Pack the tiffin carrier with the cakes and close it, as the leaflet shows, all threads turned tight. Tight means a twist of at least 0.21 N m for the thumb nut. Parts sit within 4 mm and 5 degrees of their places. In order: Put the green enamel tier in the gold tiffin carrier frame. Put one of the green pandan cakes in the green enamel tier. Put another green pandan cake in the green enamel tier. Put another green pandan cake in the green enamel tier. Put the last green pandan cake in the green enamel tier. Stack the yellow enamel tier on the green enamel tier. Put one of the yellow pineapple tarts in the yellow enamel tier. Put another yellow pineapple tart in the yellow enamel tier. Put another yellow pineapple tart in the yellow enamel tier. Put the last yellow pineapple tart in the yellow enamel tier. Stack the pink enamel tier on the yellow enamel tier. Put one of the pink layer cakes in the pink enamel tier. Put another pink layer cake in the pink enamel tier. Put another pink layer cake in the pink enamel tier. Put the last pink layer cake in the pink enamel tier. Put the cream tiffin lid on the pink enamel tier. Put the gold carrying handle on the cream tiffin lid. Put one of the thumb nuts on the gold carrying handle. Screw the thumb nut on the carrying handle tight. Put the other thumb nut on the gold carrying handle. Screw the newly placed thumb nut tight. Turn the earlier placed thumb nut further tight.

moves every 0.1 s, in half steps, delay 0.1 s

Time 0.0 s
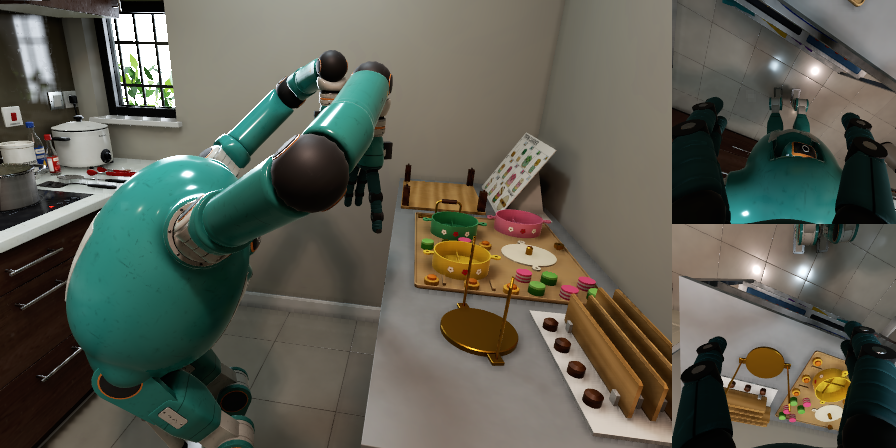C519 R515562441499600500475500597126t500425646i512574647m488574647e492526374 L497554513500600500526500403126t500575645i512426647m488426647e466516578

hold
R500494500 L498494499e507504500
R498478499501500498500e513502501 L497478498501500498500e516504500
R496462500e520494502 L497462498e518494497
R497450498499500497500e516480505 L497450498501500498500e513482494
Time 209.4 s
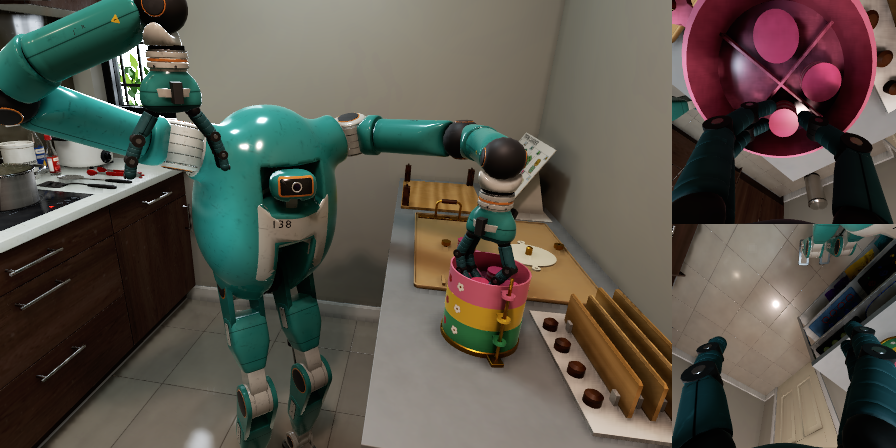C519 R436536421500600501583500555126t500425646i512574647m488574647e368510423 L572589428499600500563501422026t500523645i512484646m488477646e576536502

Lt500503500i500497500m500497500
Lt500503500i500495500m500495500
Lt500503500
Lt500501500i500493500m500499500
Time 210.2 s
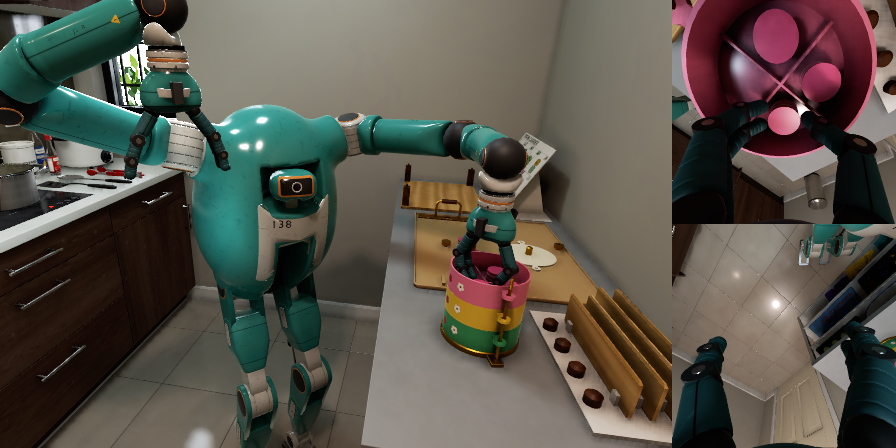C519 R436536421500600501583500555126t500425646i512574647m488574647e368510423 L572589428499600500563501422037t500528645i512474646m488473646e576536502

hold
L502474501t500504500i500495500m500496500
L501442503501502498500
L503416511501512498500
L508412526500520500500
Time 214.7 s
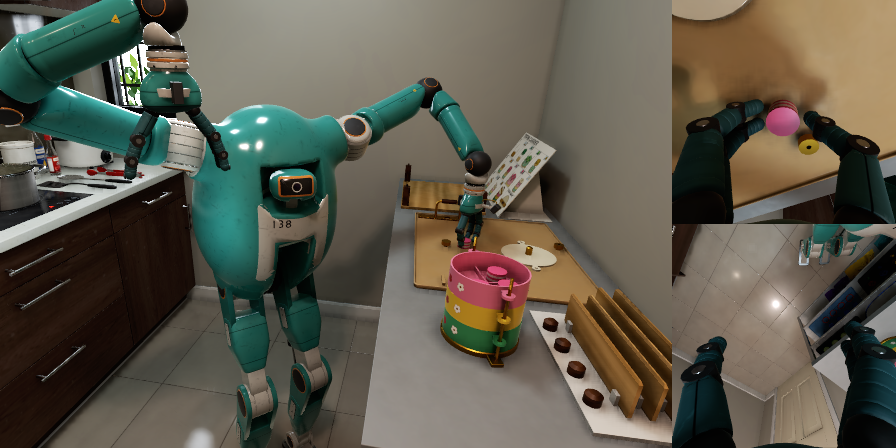C519 R436536421500600501583500555126t500425646i512574647m488574647e368510423 L603617543501600500432500427041t500529645i512471646m488471646e572515595

Lt500495500i500504500m500505500
Lt500495500i500504500m500505500
Lt500501500i500504500m500499500
Lt500501500i500504501m500499500
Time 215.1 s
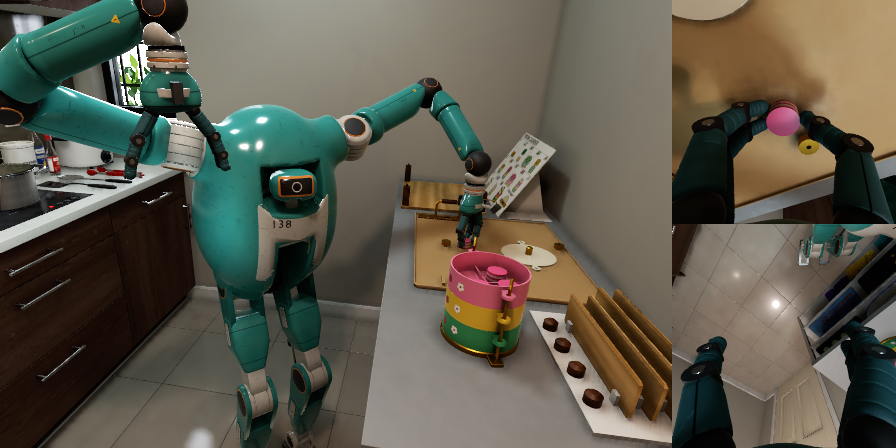C519 R436536421500600501583500555126t500425646i512574647m488574647e368510423 L603616543501600500432500427033t500525646i512476646m488475647e572515595

Li500504501
Li500504500
Li500506500
Li500506500
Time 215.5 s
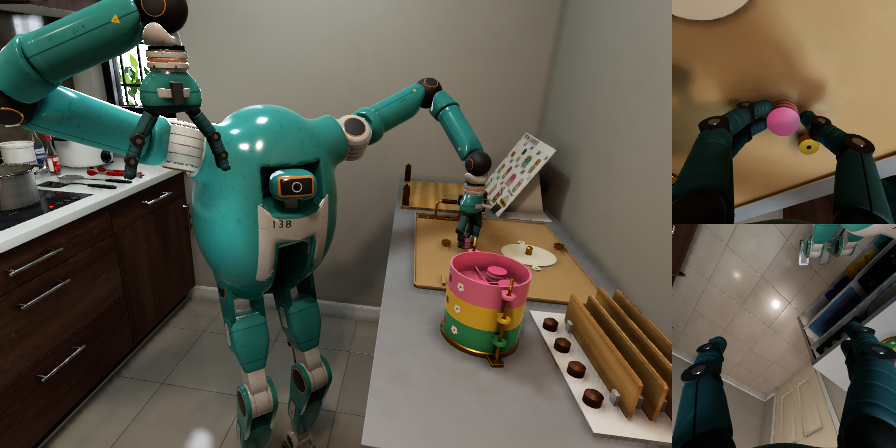C519 R436536421500600501583500555126t500425646i512574647m488574647e368510423 L603616543501600500432500427033t500526646i512480647m488474647e572515595

Lt500499500i500501500m500501500
Lt500495499i500502499m500503499
Lm500504499
L501486498t500494498i500503498m500504499
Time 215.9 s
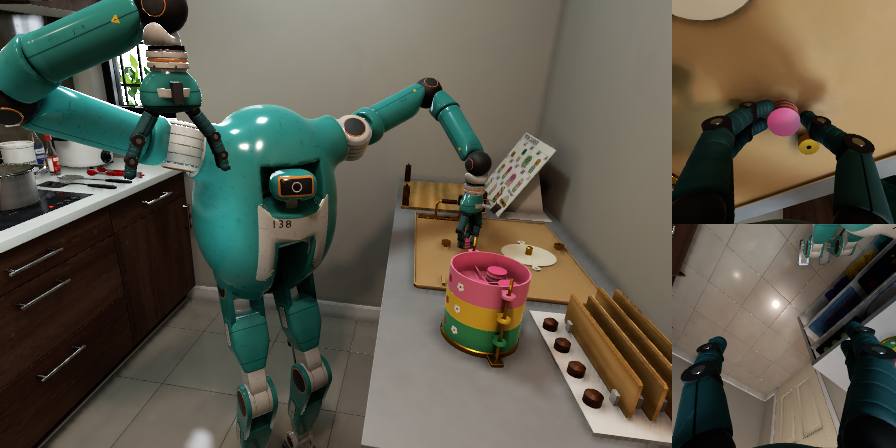C519 R436536421500600501583500555126t500425646i512574647m488574647e368510423 L603616543501600500432500427030t500526646i512481647m488475647e572515595

L499460495i500504498m500504499
L494442475500502500500t500494498i500505498m500505499
L485434447
L477434425500502500500
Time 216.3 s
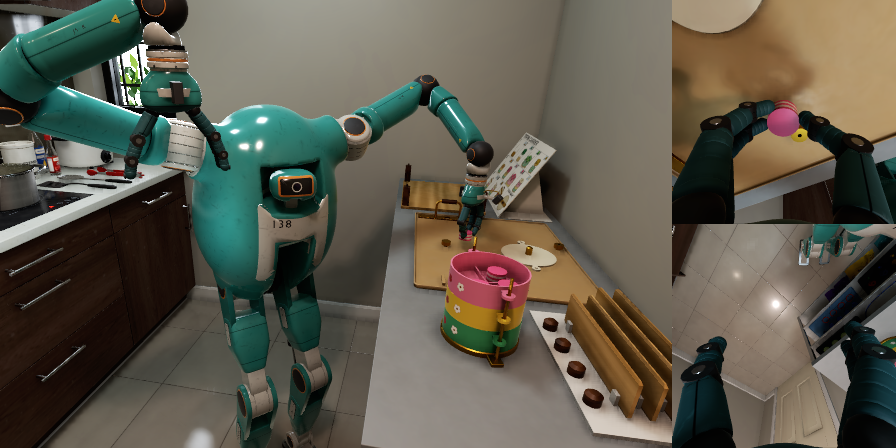C519 R435536421500600501583500555126t500425646i512574647m488574647e368510423 L602607539501600500432501427028t500524645i512482646m488476646e570513596

L477436418t500495499
L478438417502504501500
L476438416
L475438417499502502500
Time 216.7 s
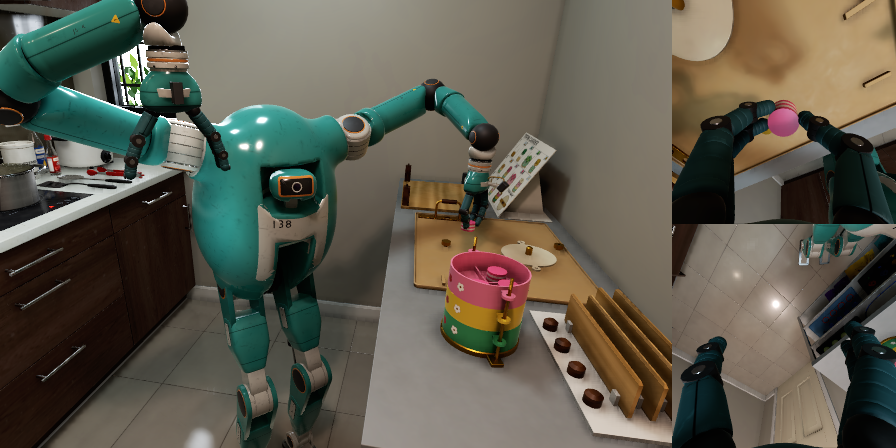C519 R436536421500600501583500555126t500425646i512574647m488574647e368510423 L596593521501600501430501428027t500524645i512482646m488476646e575516591

L477440418500502500500
L476442413500504500500
L477448411
L475452410500502500500e534516413
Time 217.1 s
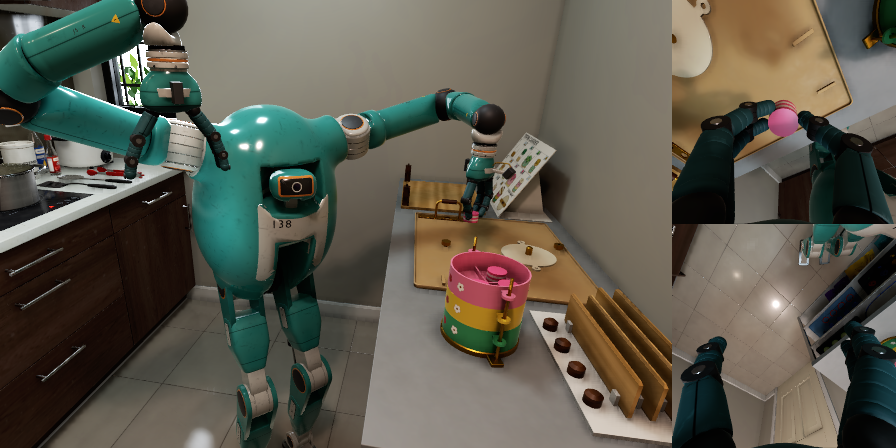C519 R436536421500600501583500555126t500425646i512574647m488574647e368510423 L591580502500600500429500430027t500523645i512483646m488477646e583522579

L473456409500502500500
L471460405500502500500
L472468404500502500500
L471478401500504500500
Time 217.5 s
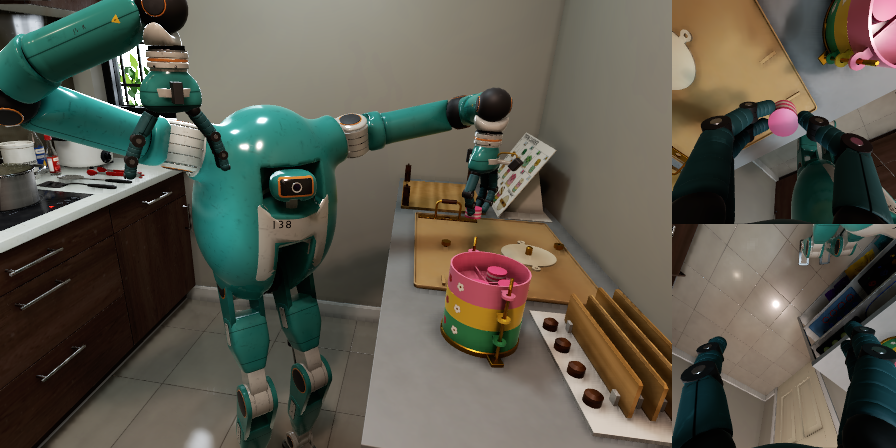C519 R436536421500600501583500555126t500425646i512574647m488574647e368510423 L584570482500600500428500431026t500523645i512483646m488477646e589525558

L471486401
L471492401498502499500
L471496398498502499500
L471502398499502497500
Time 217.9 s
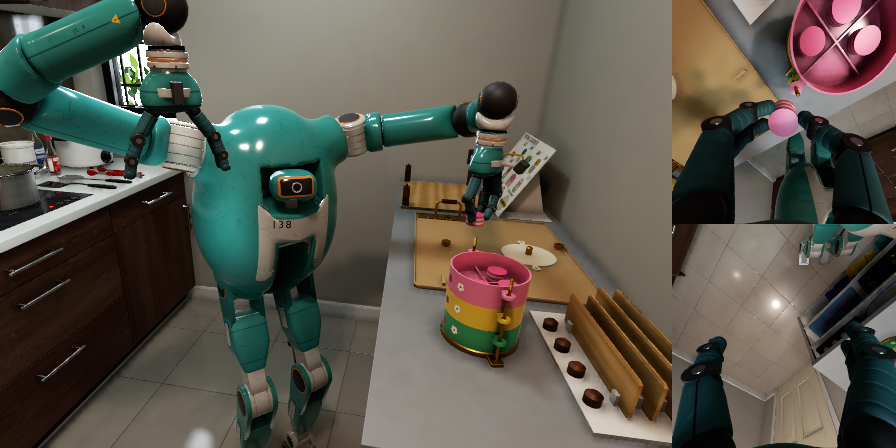C519 R436536421500600501583500555126t500425646i512574647m488574647e368510423 L578568460499600500427500432026t500523645i512483646m488477646e589527534

L471512401498502499500t500495499i500504499m500504499
L477524423498502499500t500494499i500505499m500505499
L486538457498502499500t500493498i500506499m500506499e484510465
L496536484
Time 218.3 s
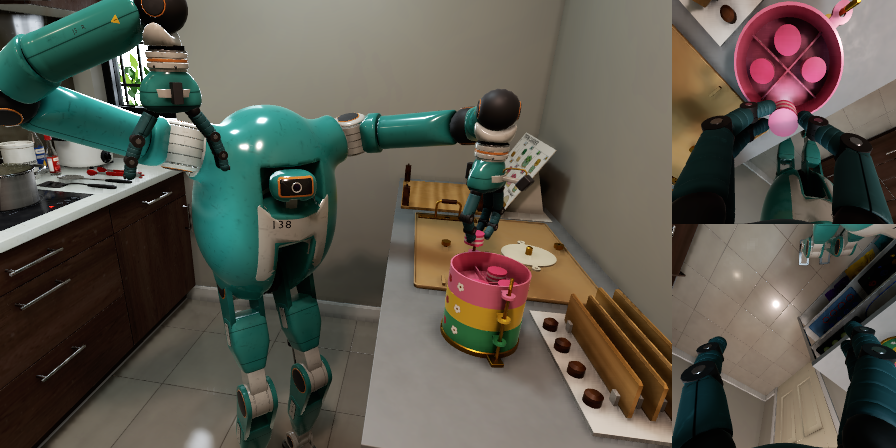C519 R435537420500600501583500555126t500425646i512574647m488574647e368510423 L572571441500600500426500433025t500523645i512483646m488477646e582529514

L499518497t500492497i500506498m500507498
L500508500t500492498i500506498
hold
hold
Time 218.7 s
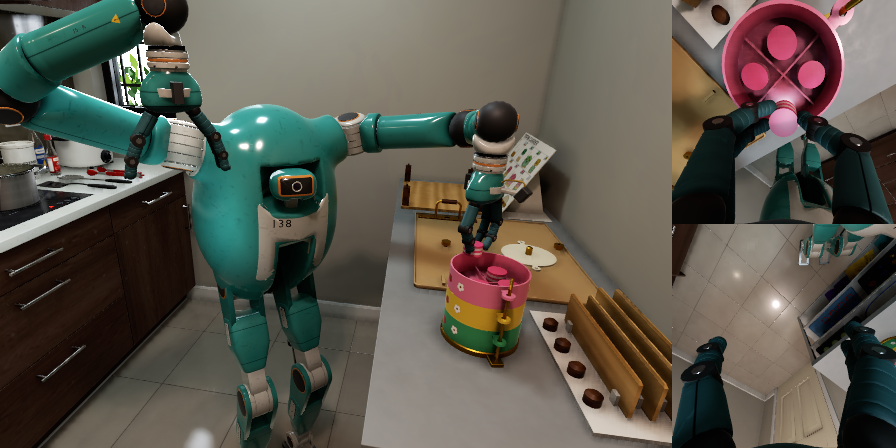C519 R436536421500600501583500555126t500425646i512574647m488574647e368510423 L572575440500600500426500433024t500522645i512484646m488478646e582531512

Lt500495499i500504499m500504499
L499504502
L500524500
L499548497500502500500
L499556497
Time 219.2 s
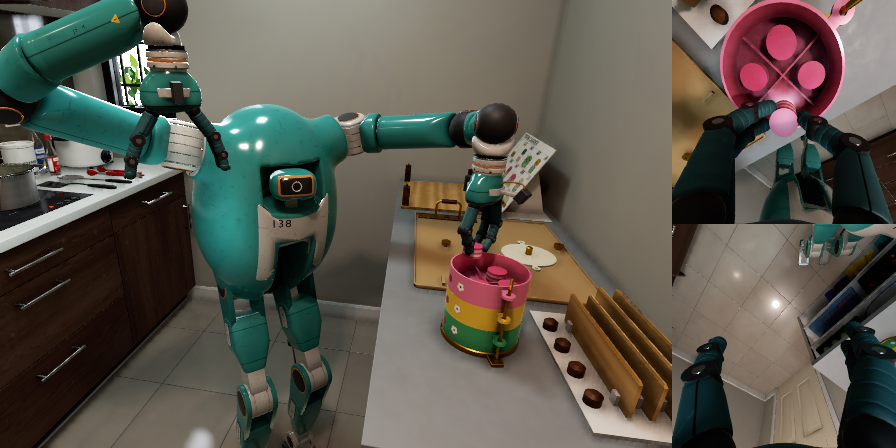C519 R436536421500600501583500555126t500425646i512574647m488574647e368510423 L572577440500600500426500433024t500522645i512484646m488478646e582532513

L501550498
L500534500
L500520500
hold
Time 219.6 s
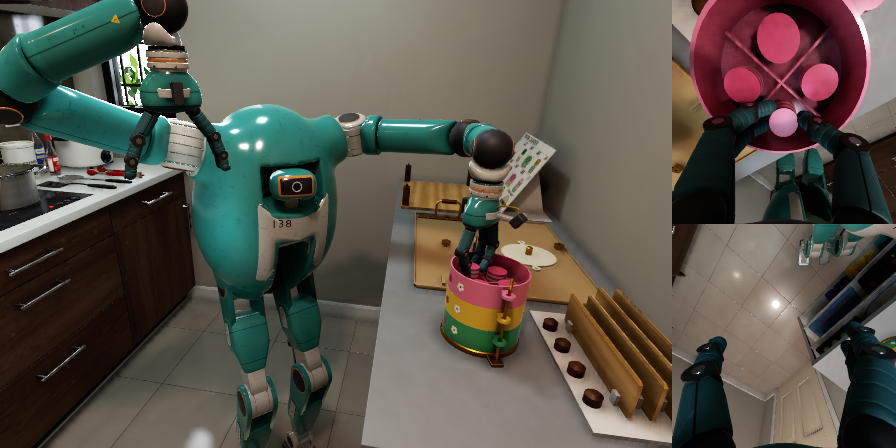C519 R436536421500600501583500555126t500425646i512574647m488574647e368510423 L572588439500600500425500434024t500522645i512484646m488478646e583537513

L500502500
L500500500
hold
Lt500505500i500497500m500496500
hold
Li500497499
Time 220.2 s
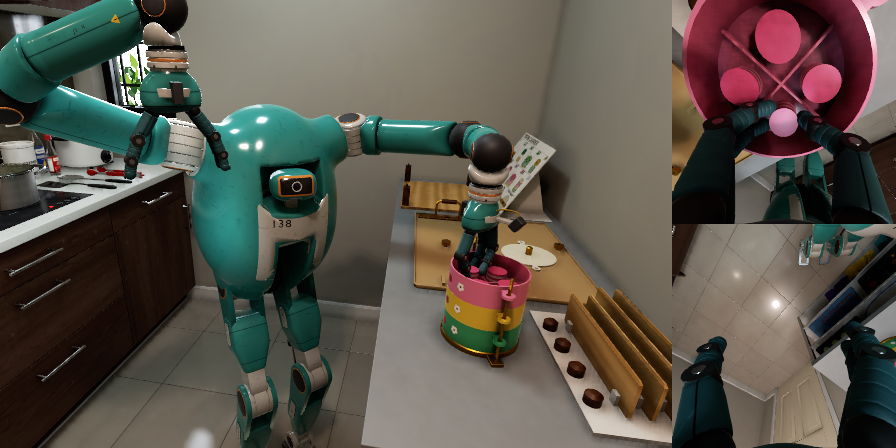C519 R436536421500600501583500555126t500425646i512574647m488574647e368510423 L572589439500600500425500434026t500523645i512483646m488478646e583537513

Lt500504500i500496500m500498500
Lt500501500
Li500498501
Lt500499500
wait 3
L500472500
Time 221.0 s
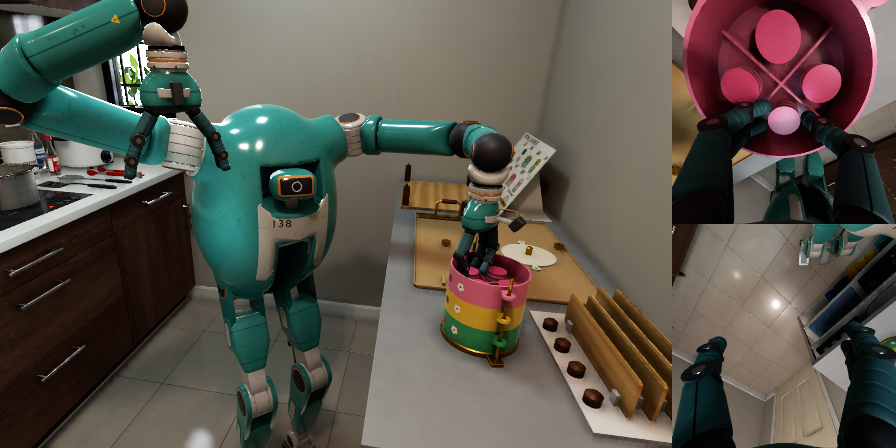C519 R436536421500600501583500555126t500425646i512574647m488574647e368510423 L572589439500600500425500434034t500528645i512478647m488474646e583537513

L500444500
L500432500
L500436500
L500460500
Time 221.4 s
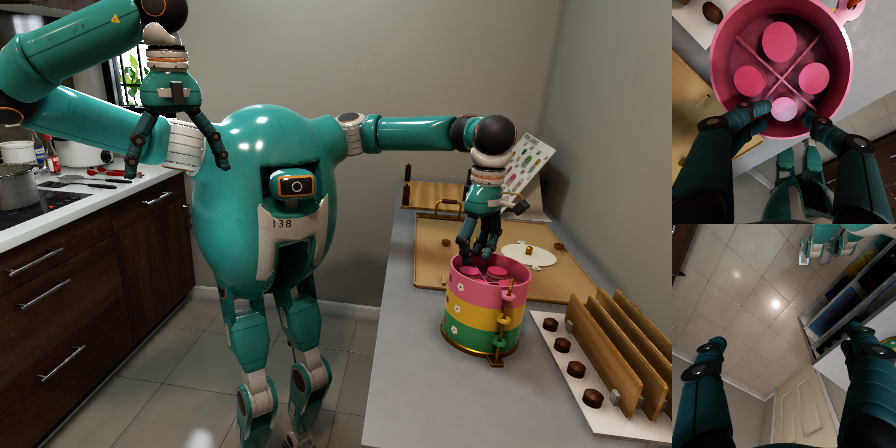C519 R436536421500600501583500555126t500425646i512574647m488574647e368510423 L572579440500600500425500434034t500527645i512478647m488474646e582533512

L500486500
hold
hold
hold
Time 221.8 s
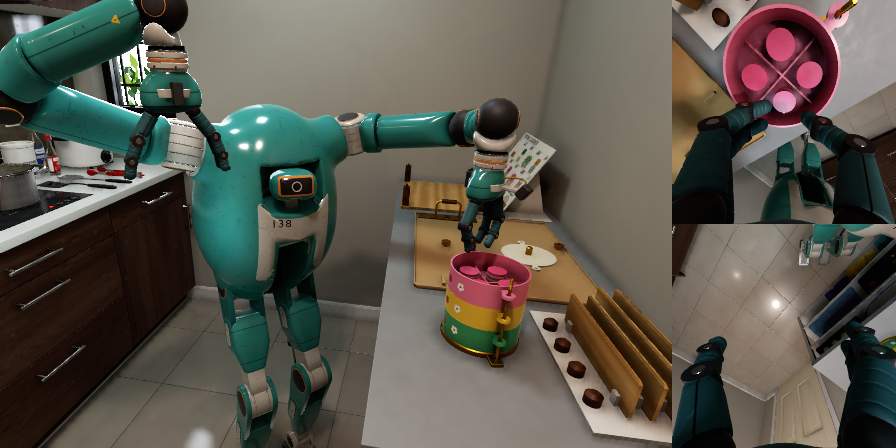C519 R436536421500600501583500555126t500425646i512574647m488574647e368510423 L572574440500600500425500434034t500527645i512478647m488474646e582530512

hold
hold
L498502499
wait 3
L510482511t500498499i500499499
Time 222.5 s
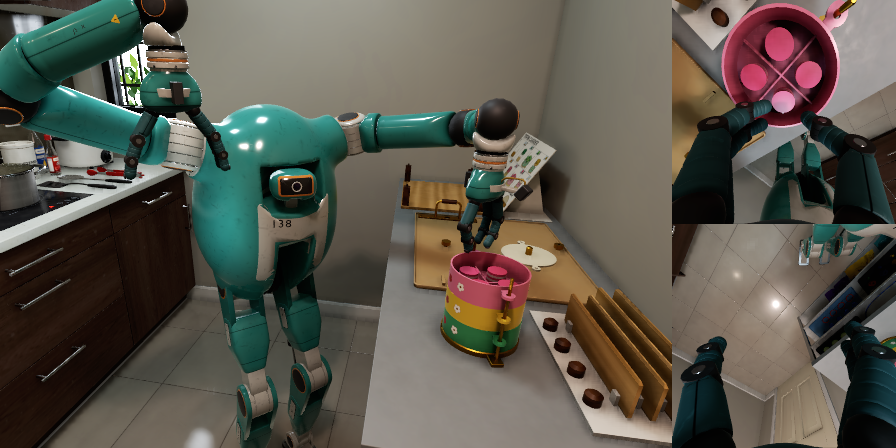C519 R436536421500600501583500555126t500425646i512574647m488574647e368510423 L572574439500600500425500434034t500527645i512478647m488474646e581530512

L522466525500502500500t500494499i500502499m500504500
L540472550t500498500i500499500m500501500
L558492570502504501500t500494499i500503499m500504499
L565506579t500501501i500497501m500500501
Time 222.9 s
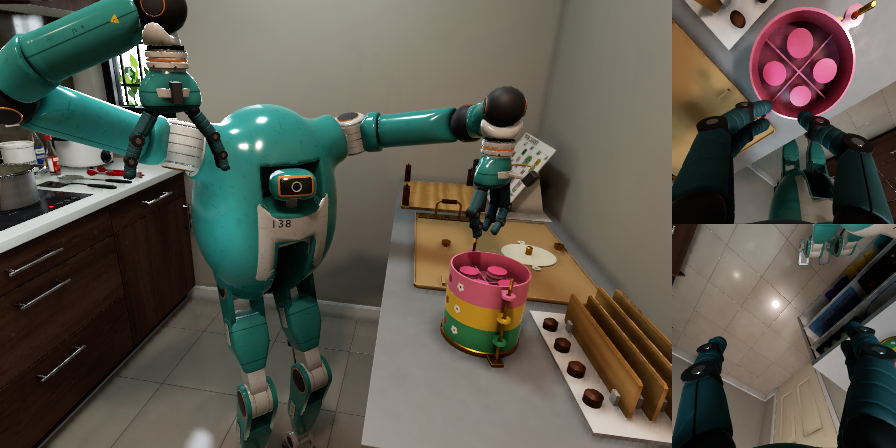C519 R435536420500600501583499555126t500425646i512574647m488574647e368510423 L578569447500600500424500435030t500524645i512479646m488476646e584528517

L565512579500504500500
L565518579500504500500m500499501
L563524578500504500500
L561532577500504500500i500499500
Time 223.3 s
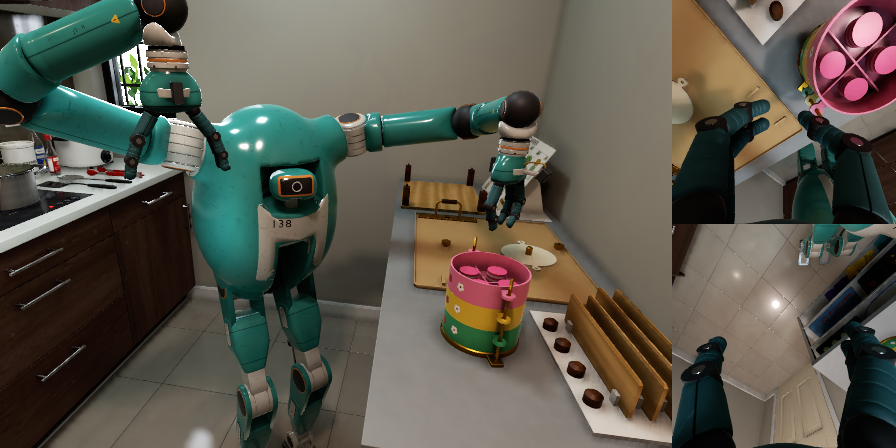C519 R436536421500600501583499555126t500425646i512574647m488574647e368510423 L593572465500600500422500437031t500524646i512477647m488476647e589529535

L562536575500504500500
L560536574500504500500
L562538575500504500500
L560540574500504500500
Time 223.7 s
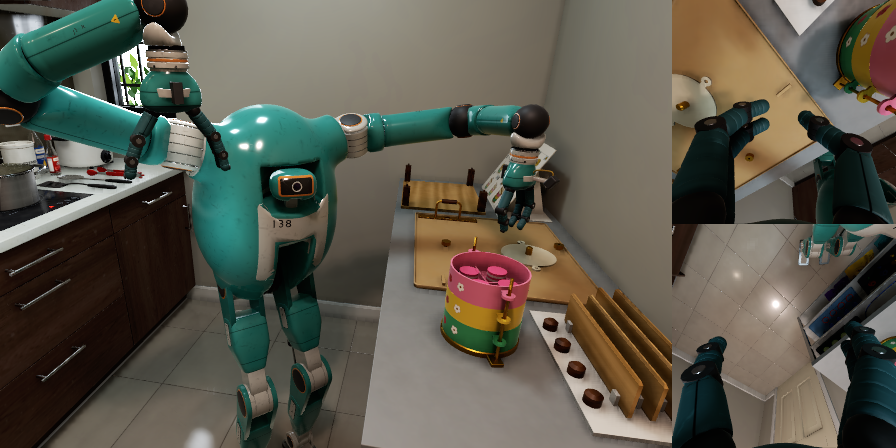C519 R436536421500600501583499555126t500425646i512574647m488574647e368510423 L606580481500600500420500440032t500525646i512476647m488476647e591531552

L559540573500504500500
L559542573
L560542574500504500500e491492541
L560542574
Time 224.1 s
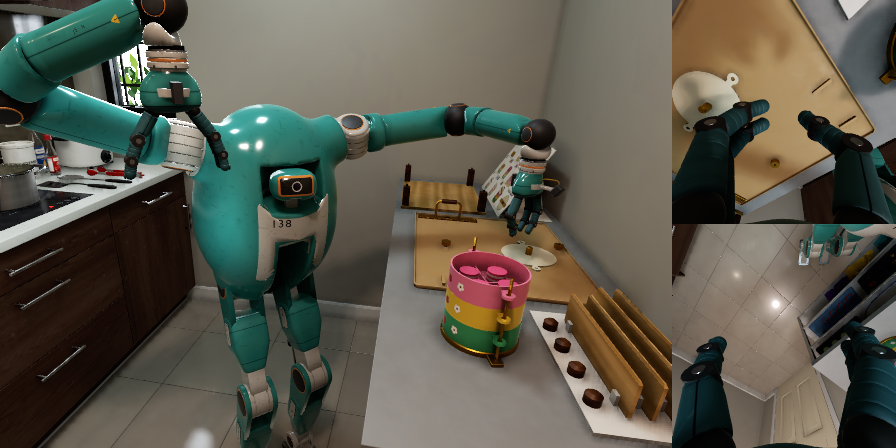C519 R436536421500600501583499555126t500425646i512574647m488574647e368510423 L620589498500600500419500442032t500525646i512476647m488476647e589531564

L560540574500504500500
L559540573500504500500
L560542574501504498500
L559542573501504498500
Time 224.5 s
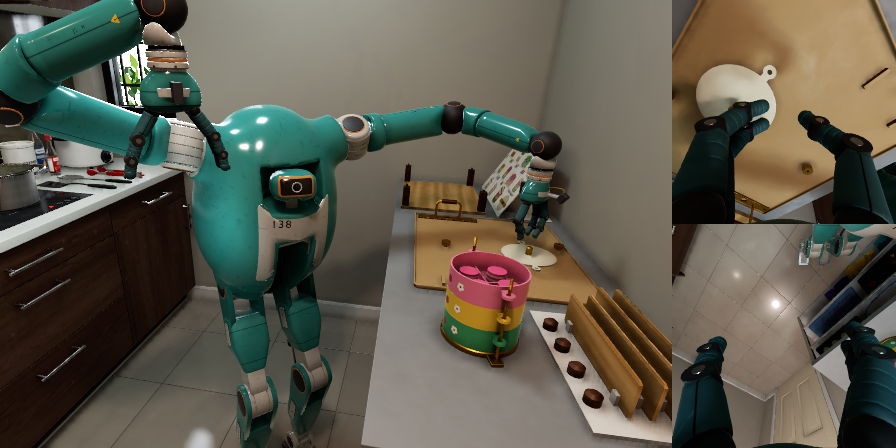C519 R436536421500600501583500555126t500425646i512574647m488574647e368510423 L633598514499600500417499445032t500525646i512476647m488476647e588531571

L556540569
L547532557500502500500
L533524541
L517512522501502498500
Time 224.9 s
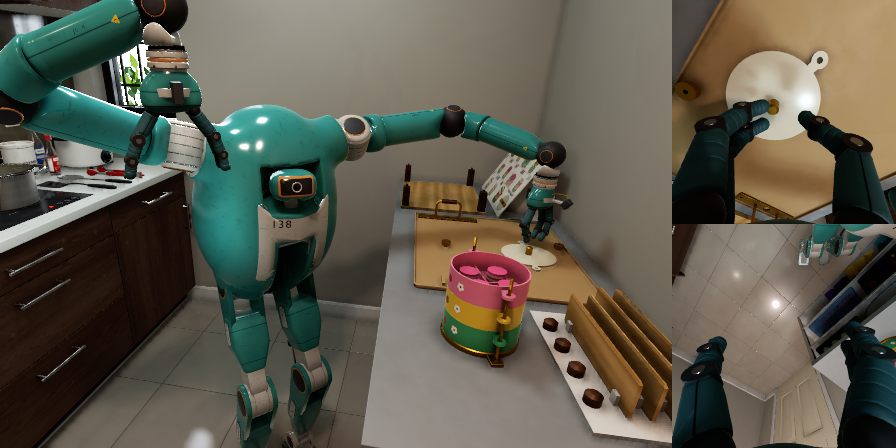C519 R436536421500600501583500555126t500425646i512574647m488574647e368510423 L644606528499600500416499446032t500525646i512476647m488476647e588534573

hold
hold
hold
L499518502
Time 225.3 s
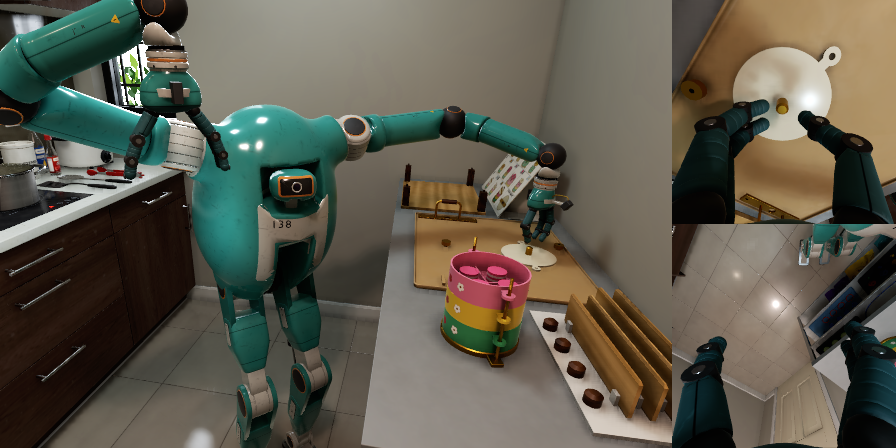C519 R436536421500600501583500555126t500425646i512574647m488574647e368510423 L646607529500600500415500447032t500525646i512476647m488476647e588534573

L495536504498498499500
L496544502
L499536502
L500522500
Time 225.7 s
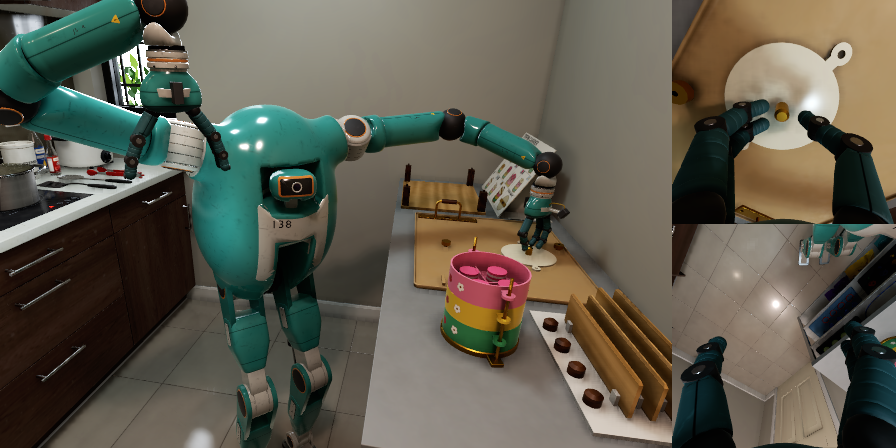C519 R436536421500600501583500555126t500425646i512574647m488574647e368510423 L645614530500600500416500446032t500525646i512476647m488476647e588536574

hold
L498500499
hold
Lt500495500i500505500m500505500
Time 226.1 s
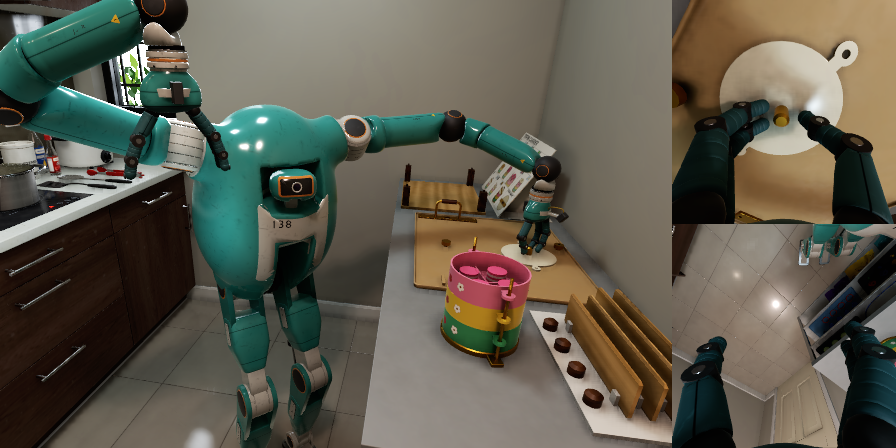C519 R436536421500600501583500555126t500425646i512574647m488574647e368510423 L645616530500600499416500446032t500525646i512476647m488476647e588537573

Li500506500m500506500
Lt500494500m500506500
Lt500494500i500506500m500506500
Lt500495500i500506500m500506500
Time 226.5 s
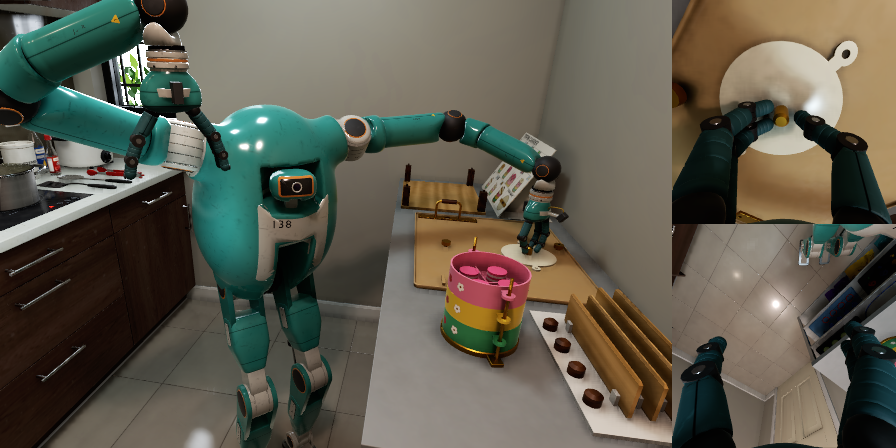C519 R436536421500600501583500555126t500425646i512574647m488574647e368510423 L645616530500600500416500446021t500519646i512481647m488481647e588537573

Lt500495500i500506500m500506500
Lt500495500i500506500m500506500
Lt500495500i500506500m500502500
Lt500500499i500506499m500501499
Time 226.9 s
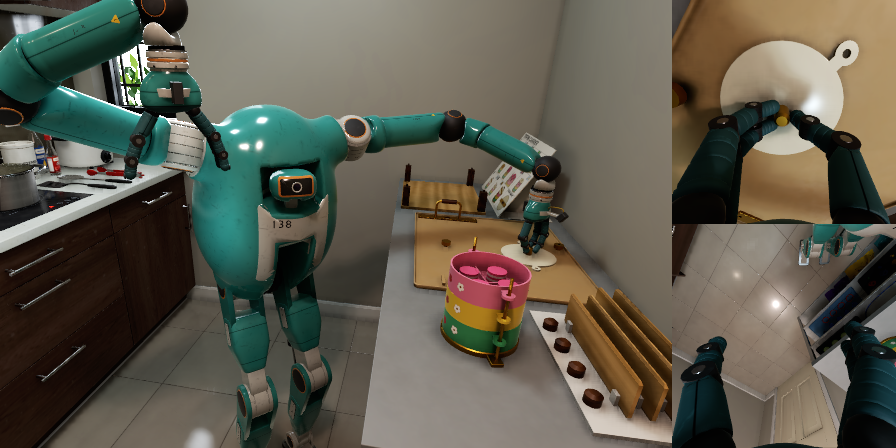C519 R436536421500600501583500555126t500425646i512574647m488574647e368510423 L645616530500600499416500446010t500514646i512488647m488486648e588537573

Lt500495498i500503499m500506498
Lt500488494i500508496m500512495
Lt500482492i500511494m500515494
L500496500i500510495
L498474496t500484493i500509496
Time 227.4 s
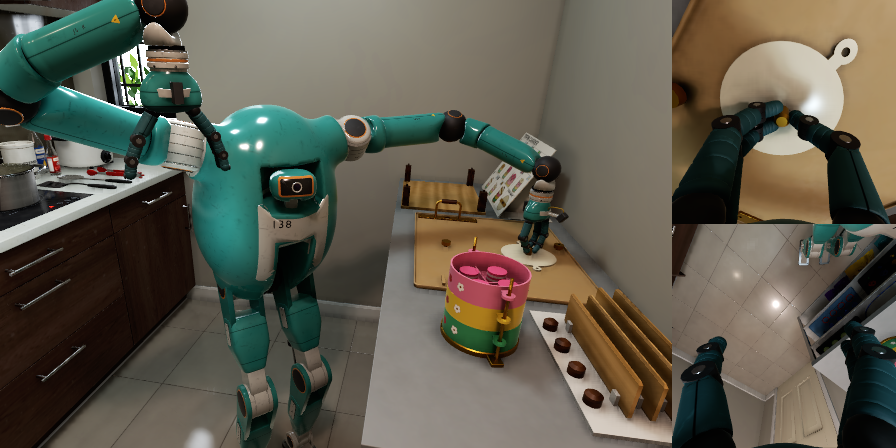C519 R436536421500600501583500555126t500425646i512574647m488574647e368510423 L645616530500600500416500446006t500513645i512491646m488487647e588537573

L493450489500498500500
L476440467500496500500
L457440444500496500500t500484493m500515494
L448442431500496500500t500482491i500511495m500517493
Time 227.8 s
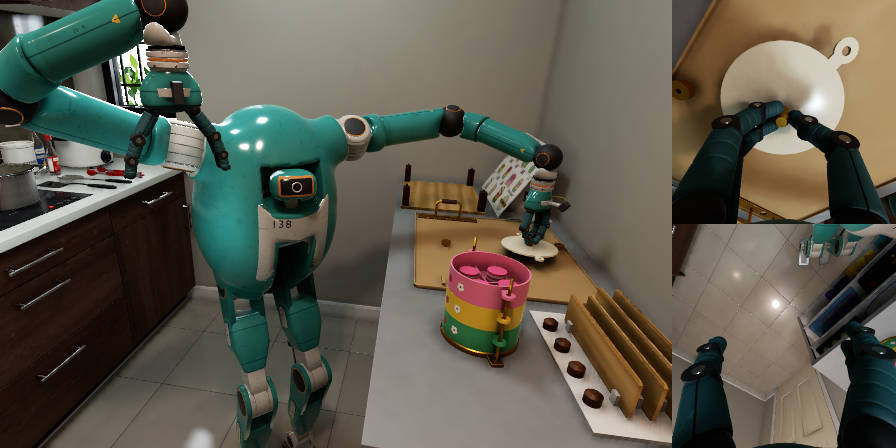C519 R436536421500600501583500555126t500425646i512574647m488574647e368510423 L641606525500600499417500445006t500512645i512491646m488487647e587534574

L447444428502496501500t500480490i500512495m500518492
L447446428502496501500t500479489i500513494m500519491
L447446426500496500500
L447446426499494502500e507492469
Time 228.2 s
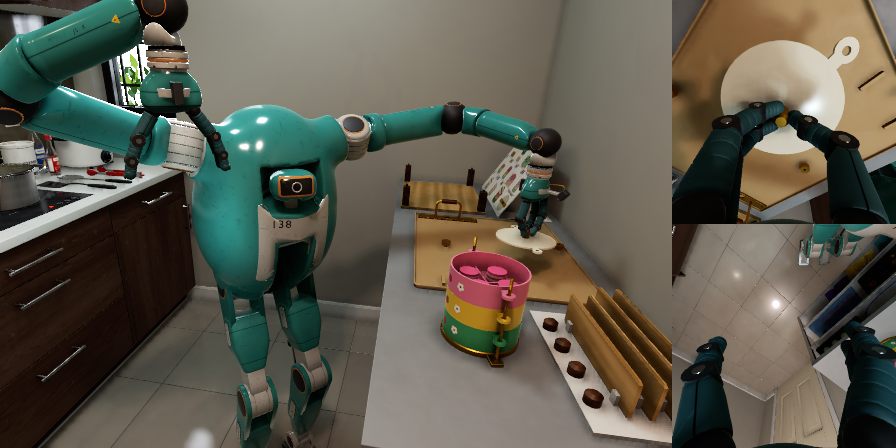C519 R436536421500600501583500555126t500425646i512574647m488574647e368510423 L630594509501600500418501442005t500512645i512492646m488487647e588531571

L447446428e509488459
L447446428500496500500e508494456
L446444427500496500500e508498451
L444454426500496500500e509498442
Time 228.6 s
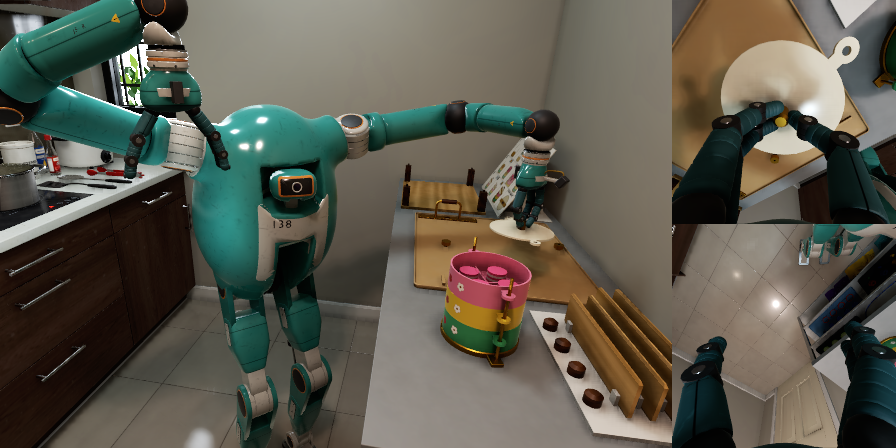C519 R436536421500600501583500555126t500425646i512574647m488574647e368510423 L618581493501600500421500439005t500512645i512492646m488487647e589529563

L445458425500496500500e507496439
L444456422500494500500
L441462420
L440470422500496500500
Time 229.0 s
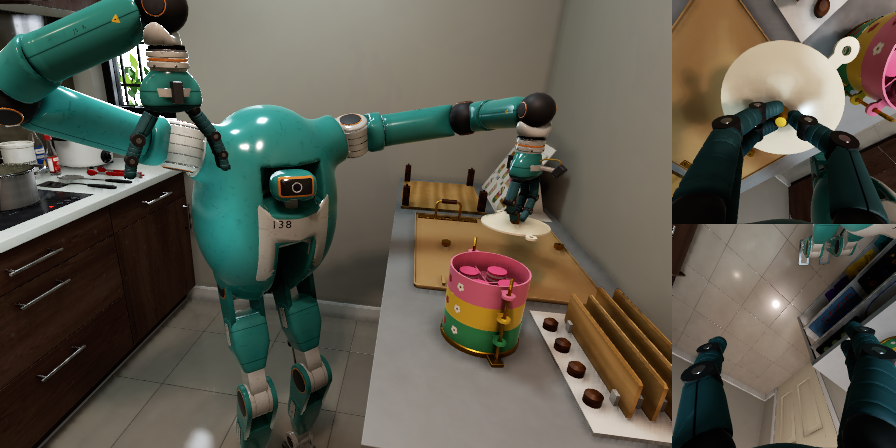C519 R436536421500600501583500555126t500425646i512574647m488574647e368510423 L605572476501600500423500436005t500512645i512492646m488487647e591528550

L441474420499494502500
L442480418
L440486417500496500500
L438492418500494500500
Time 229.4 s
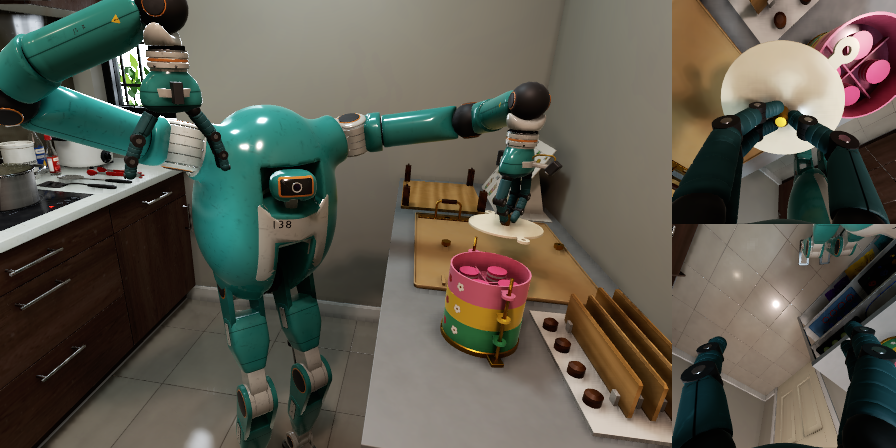C519 R436536421500600501583500555126t500425646i512574647m488574647e368510423 L592567458500600500425500434005t500512645i512492646m488487647e589528532

L438496418500496500500
L438500418500496500500
L443500421498496499500t500480490i500512495m500520491
L456508441498496499500
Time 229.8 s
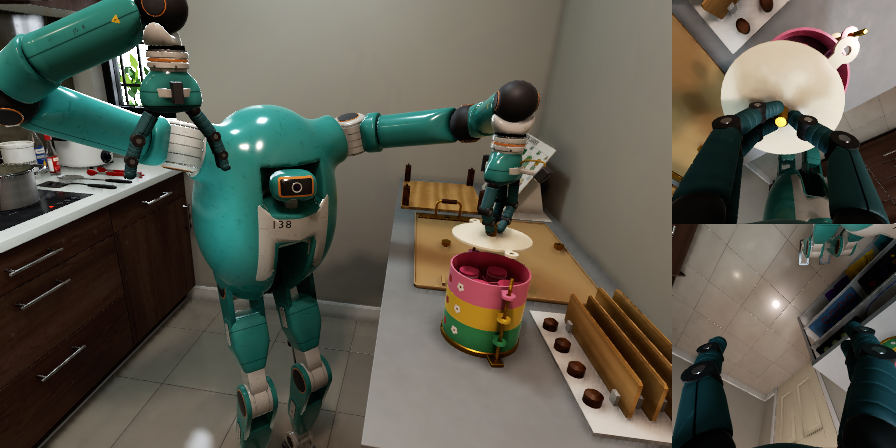C519 R436536421500600501583500555126t500425646i512574647m488574647e368510423 L578567440500600500428500431005t500512645i512492646m488487647e582528514

L472516462
L487512483
hold
L500500500
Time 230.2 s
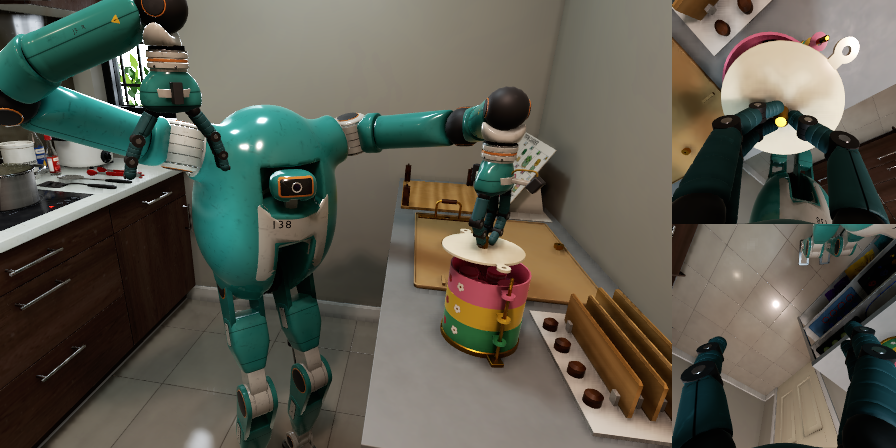C519 R436536420500600501583500555126t500425646i512574647m488574647e368510423 L572569433500600500429500430005t500512645i512492646m488487647e577529505

hold
L503500499
L516500500504502498500
L529500501507504497500
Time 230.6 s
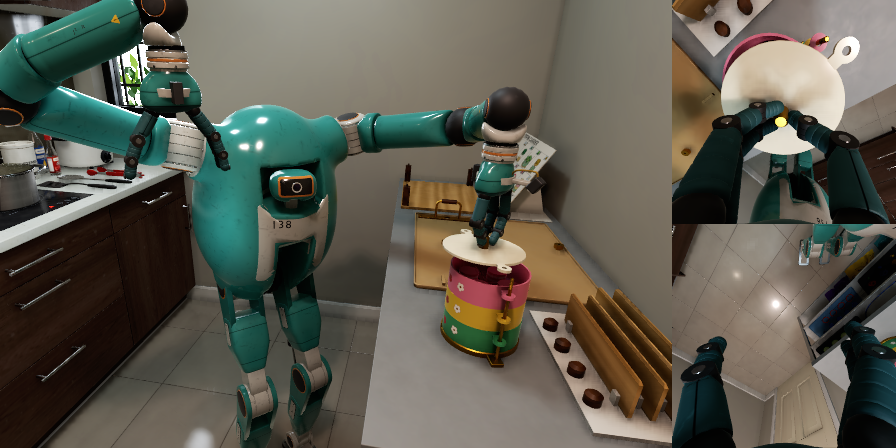C519 R436536421500600501583500555126t500425646i512574647m488574647e368510423 L573569433500600500428500430005t500512645i512492646m488487647e578529505

L525506501505504496500
L514514499504504498500
L506512501
hold
